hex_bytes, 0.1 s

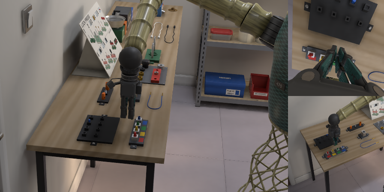R -21 885 1658, -1 100 0, 11 0 99, 8. Base. Camera 962, 2 44 90, 100 -5 0

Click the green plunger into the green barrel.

7C58157F6800800800F38800800800
